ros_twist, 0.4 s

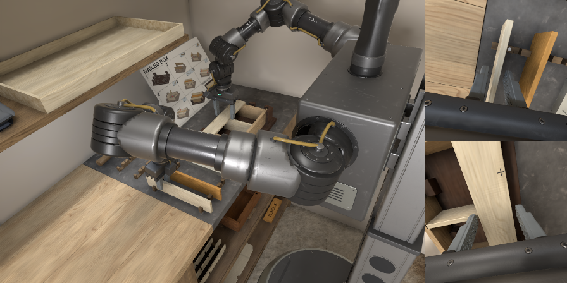R 563 -205 892, 0 0 -100, 100 4 0, 63. L 562 201 852, 17 0 -99, 3 -100 0, 26. Base. Camera -36 672 1589, 48 -62 -62, -83 -56 -9

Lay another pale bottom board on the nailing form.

right_twist: {linear: {x: 0.000, y: 0.000, z: 0.000}, angular: {x: 0.00, y: 0.00, z: 0.00}}
right_gripper: {position: 0.063}
left_twist: {linear: {x: 0.000, y: 0.000, z: 0.000}, angular: {x: 0.00, y: 0.00, z: 0.00}}
left_gripper: {position: 0.000}
cmd_vel: {linear: {x: 0.000, y: 0.000}, angular: {z: 0.000}}
